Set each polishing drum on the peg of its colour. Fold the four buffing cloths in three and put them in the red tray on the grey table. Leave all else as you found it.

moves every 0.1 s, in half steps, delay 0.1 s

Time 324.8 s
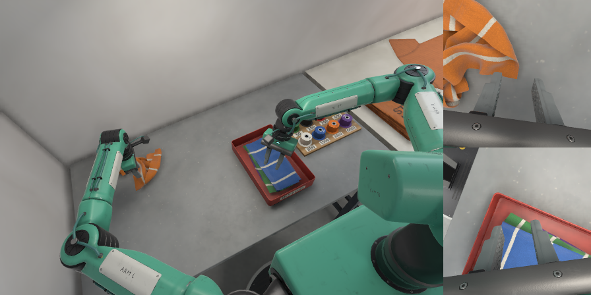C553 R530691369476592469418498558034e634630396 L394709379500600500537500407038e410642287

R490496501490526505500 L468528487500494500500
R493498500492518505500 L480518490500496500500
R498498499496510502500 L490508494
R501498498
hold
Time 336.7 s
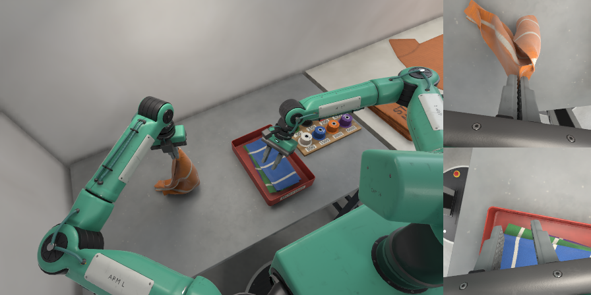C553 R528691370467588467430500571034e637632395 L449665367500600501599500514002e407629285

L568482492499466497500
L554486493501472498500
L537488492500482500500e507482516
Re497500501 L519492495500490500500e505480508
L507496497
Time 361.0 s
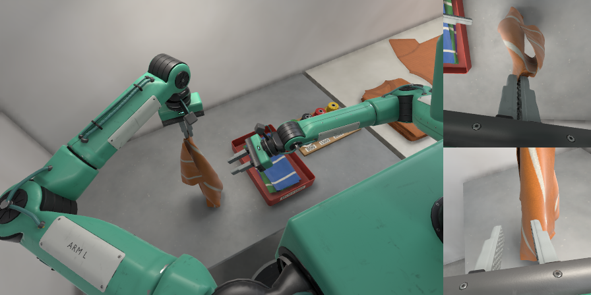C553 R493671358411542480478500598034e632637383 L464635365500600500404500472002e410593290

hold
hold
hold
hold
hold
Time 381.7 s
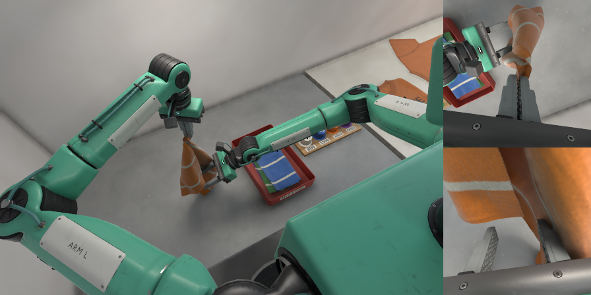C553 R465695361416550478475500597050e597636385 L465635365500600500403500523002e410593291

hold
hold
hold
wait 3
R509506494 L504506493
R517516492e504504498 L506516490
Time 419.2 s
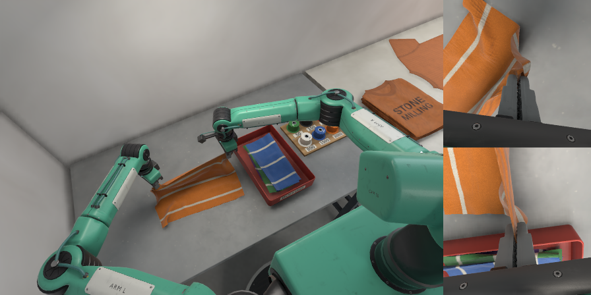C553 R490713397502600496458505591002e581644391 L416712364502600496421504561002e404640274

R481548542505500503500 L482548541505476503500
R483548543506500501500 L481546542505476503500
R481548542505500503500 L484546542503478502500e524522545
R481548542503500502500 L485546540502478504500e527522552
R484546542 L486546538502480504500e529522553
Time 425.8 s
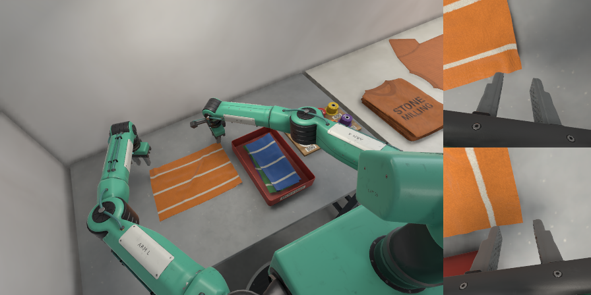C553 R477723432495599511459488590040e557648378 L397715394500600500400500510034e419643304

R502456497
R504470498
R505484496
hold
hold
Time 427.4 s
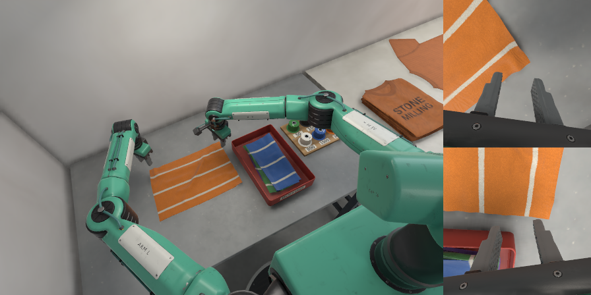C553 R481712414496600506432493573040e573642388 L400712395500600500415500553037e419642304

R518492450496474495500 L512492500499536502500
R516492451498474496500 L513492501499536502500
R516492451497474498500 L513492501500536500500
R513492452495474497500 L513492501500536500500
R511494455497474498500 L513492501500536500500
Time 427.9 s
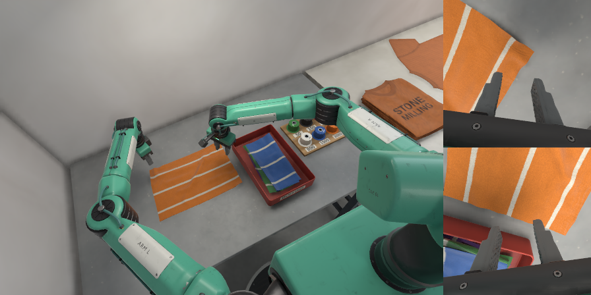C553 R485711402498600502417497556040e577641390 L402711396500600500436500576037e419642304

R506496459498474496500 L514492504500536500500
R502498462498476496500 L516492505500536500503
R500498462498476499500 L519494504500536500500e510498511
R498500464500474500500 L519494504500536500500e510496511
R496502467500474500500 L520494505500536500500e511496516
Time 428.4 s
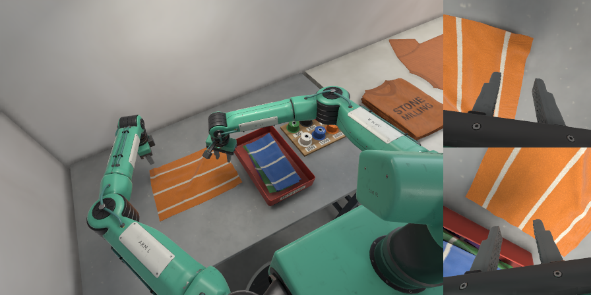C553 R485710392500600501406499535040e577641390 L406710397500600500465500594040e420641305

R494502468498474499500 L522494506500536500500
R493504470498474499500 L525496508500536500500
R491504469500474500500 L530498509500536500500
R492504471500474500500 L535500512500536500500
R490504470500474500500 L540500515502536501500
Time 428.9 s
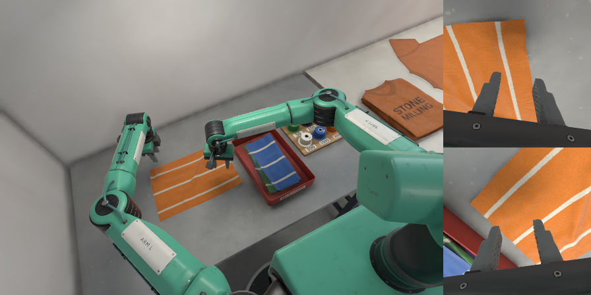C553 R482712383500600500401500510040e574641389 L412710400500600500499500600040e421640307

R490504470500474500500 L545500515502536501500
R492504471500474500500 L546502516500536500500
R492504471500474500500 L548504517500536500500
R490506470500474500500 L547504519500536500500
R490506470500474500500 L548504517500536500500e527498533
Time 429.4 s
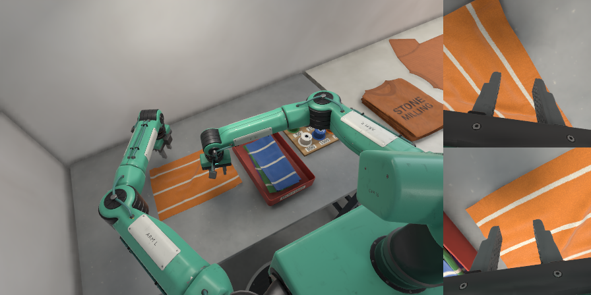C553 R479713376500600500401500485040e570642387 L424711405500600500533500594040e425642311

R491504473500474500500 L548504517499536502500e529500529
R492504471500474500500 L547502519500536500500e530504528
R492504471500476500500 L548502517500536500500
R493504477500482500500 L548502517502536501500
R495502485499486502500 L548504517500536500500
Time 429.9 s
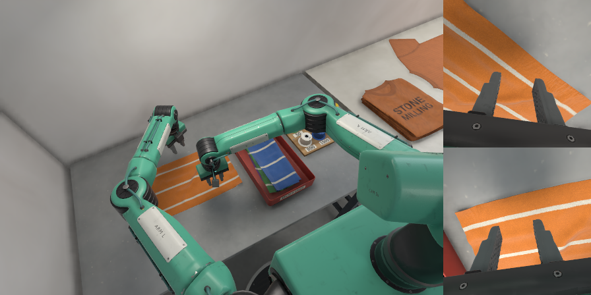C553 R476715369500600500407500463040e566642385 L436713410500600500563500578040e431642317

R498498492 L547504519500536500500
L547502519500536500500
R503498499 L548502517500536500500
L546504516500534500500
L537504513502526501500
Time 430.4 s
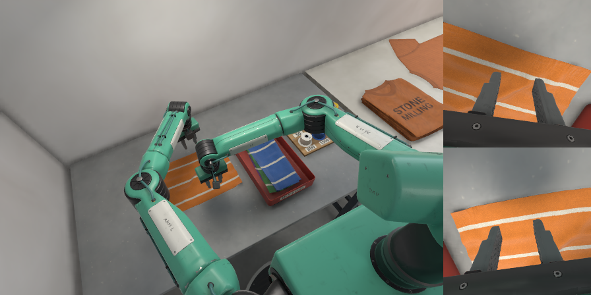C553 R475716367500600500409500458040e565643384 L448714416500600500586500552040e438643323

L525502508502518501500
L513498501500510500500
L505498499
hold
hold
R503534499 L504534498
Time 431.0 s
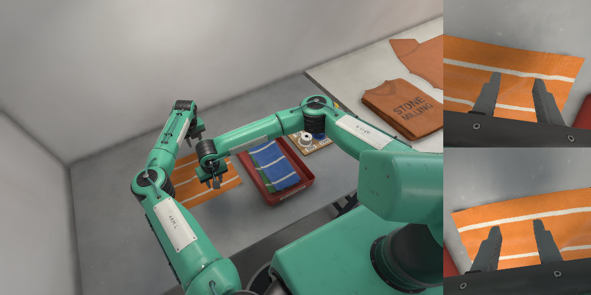C553 R475716367500600500409500459040e565643384 L452715418500600500591500541040e441644326

R503568499 L505570496e527534509
R503584502 L505588496e533542511
R502578504 L502578497e535542512
R503556499 L505556496
R502526497 L502526497
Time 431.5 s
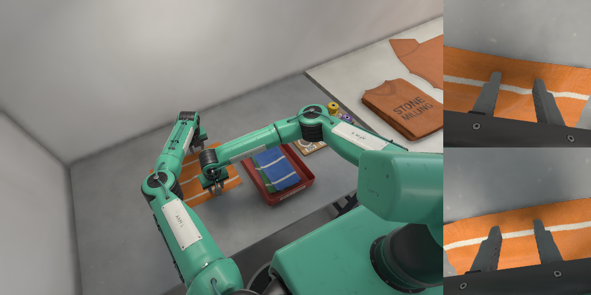C553 R475732368500600500409500459040e564652381 L453732417501600500591500541040e446652327

R504512498 L503512495
R503508499 L502508497
hold
hold
R502502501500500500490 L503502499500500500490
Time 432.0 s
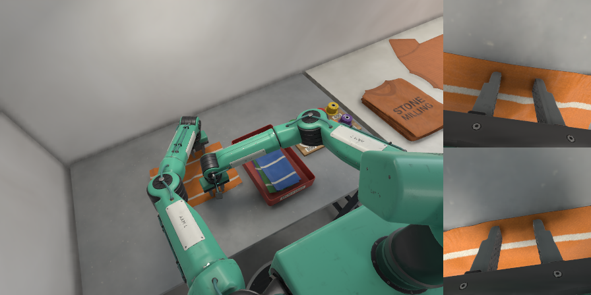C553 R476737368500600500409500459040e563654380 L453737417500600500591500541040e448655327

R503502499500500500490 L503502499500500500490
hold
R503502499500500500503 L502502497500500500503
R503502499500500500496 L502502497500500500495
hold
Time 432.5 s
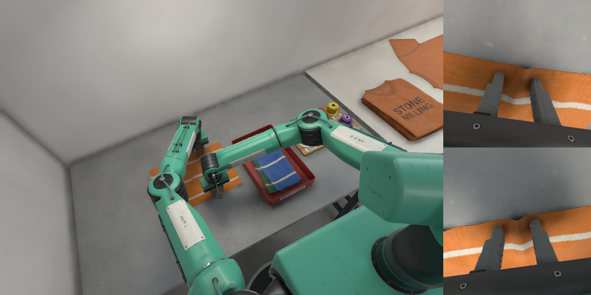C553 R476737368499600500409499459033e563654380 L453737417500600500591500541033e448655328

hold
hold
R501502498501500498492 L502502497500500500493
hold
R503502499500500500500
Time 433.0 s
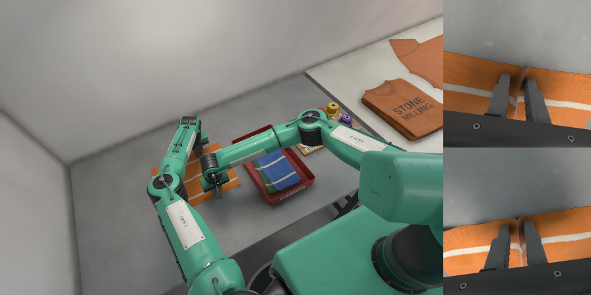C553 R475737368500600500409500459018e563654380 L453737417500600500591500541019e448655327

hold
hold
R503502499500500500493 L502502497498500499493
hold
L502502497500500500500
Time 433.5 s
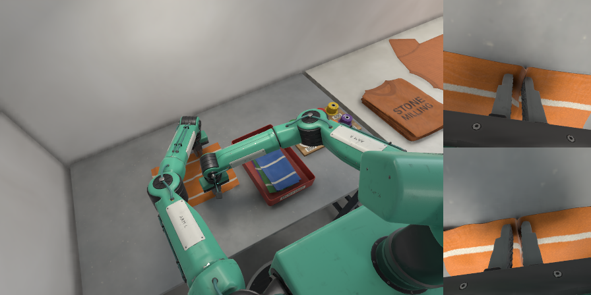C553 R475737368500600500409500459011e563654380 L453737417500600500591500541012e448655328

hold
R504502498500500500496 L502502497500500500495
hold
R503502499500500500503 L502502497500500500503
hold
R503502499500500500495 L502502497498500499495
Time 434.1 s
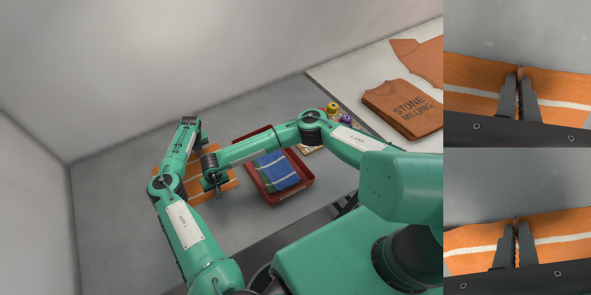C553 R475737368499600500409499459006e563654380 L453737417500600500591500541006e448655327

hold
hold
hold
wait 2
R504490498 L501488498
R502476497 L501474498
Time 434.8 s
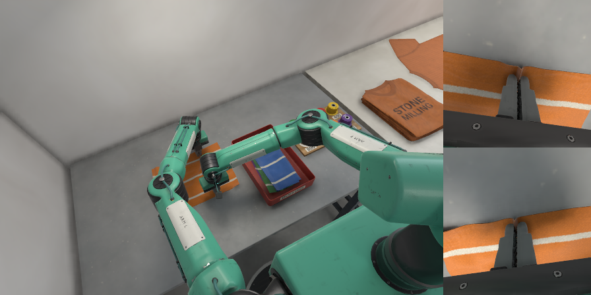C553 R475737368499600500409499459002e563654380 L453737417500600500591500541002e448655328

R500458496 L501456498
R501442494 L502442497
R502432492 L500430496
R501428494 L499426495e484462500
R500428493 L498426492500500500500e482460499
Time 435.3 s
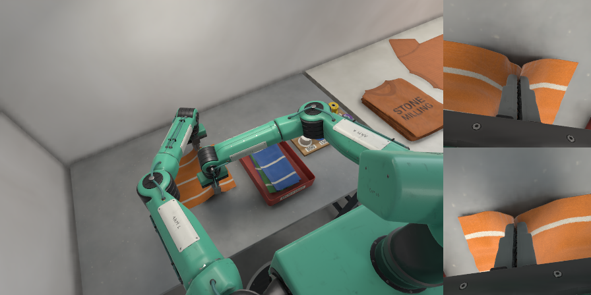C553 R475723367499600500409499459002e564648383 L452723417500600500591500541002e443649326

R498426492 L496424491e481460496
R499428490501500498500 L499426490e486468496
R500426488 L500426488e487468494
R503426488 L501426487
R506428487 L504424486
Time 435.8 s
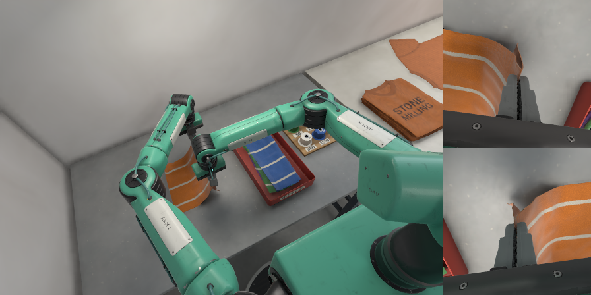C553 R474703365500600500409500459002e564637384 L451703415500600500591500541002e437638323

R508430484 L508428484
R507428481 L507428481
R508430479 L509428477
R509430477 L510428476e487464490
R513430475 L510430476
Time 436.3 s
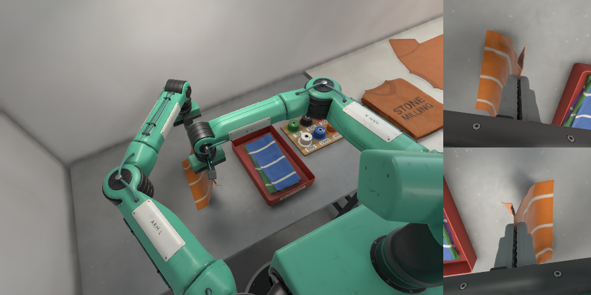C553 R475684360500600500409500459002e564627385 L452684410500600500591500541002e431630319

R514430473 L513430475
R518434474 L519432472
R524436472 L525434471
R530438469 L530438469
R535442470 L535440470e497470493
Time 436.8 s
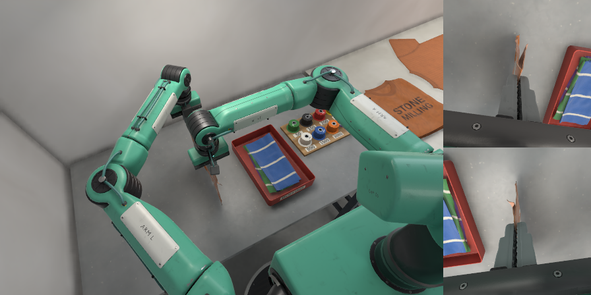C553 R480666353500600500409500459002e565617386 L457666403500600500591500541002e427621315

R538450472 L537448471
R536456475 L534456474
R529466480 L529466480
R520476486 L521476485500500500500
R512488491 L512488491
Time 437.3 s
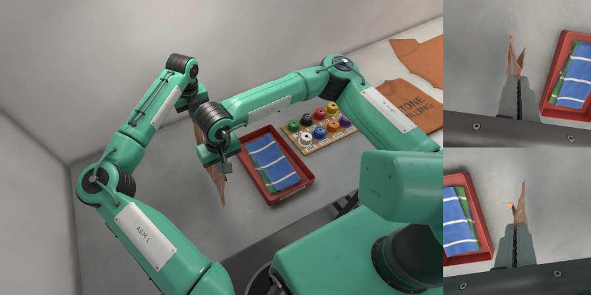C553 R488655347500600500409500459002e569610387 L465654397500600500591500541002e426614313

L505494496
hold
hold
hold
hold
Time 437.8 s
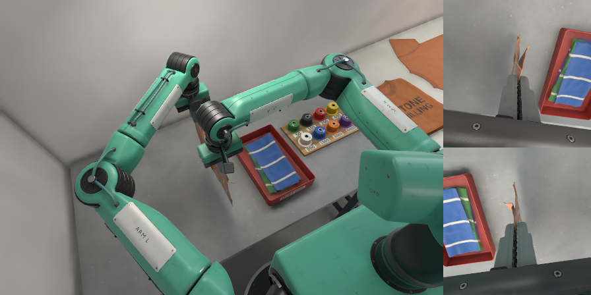C553 R489654346500600500409500459002e570609387 L465653396500600500591500541002e426614313

hold
hold
hold
hold
hold
